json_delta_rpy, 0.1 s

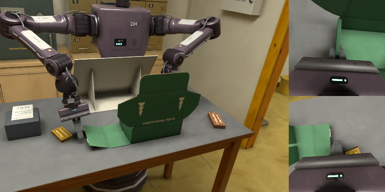R 496 -312 36, 37 13 -92, 3 -99 -13, 0. L 505 106 42, 38 0 -92, -2 -100 0, 8. Base. Camera 1250 -422 593, -80 40 -44, 41 91 8

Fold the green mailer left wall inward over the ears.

{"right": {"position": {"x": 0.2, "y": 2.7, "z": -3.7}}, "left": {"grip": 0.00}}
